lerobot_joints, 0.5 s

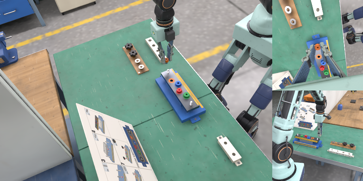R joints 34 23 17 106 -9 52 -89, 463 -165 134, 0 -1 -100, -97 25 0, 19. Torso joints 328. Camera 927 397 841, -28 -56 -78, -79 59 -13
{"j1.pos": 34.2, "j2.pos": 22.9, "j3.pos": 16.6, "j4.pos": 106.1, "j5.pos": -8.6, "j6.pos": 52.1, "j7.pos": -89.3, "grip.pos": 14, "t1.pos": 328.2}

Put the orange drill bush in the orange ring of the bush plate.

{"j1.pos": 26.1, "j2.pos": 24.7, "j3.pos": 18.1, "j4.pos": 103.5, "j5.pos": -9.5, "j6.pos": 53.2, "j7.pos": -79.7, "grip.pos": 0, "t1.pos": 328.2}
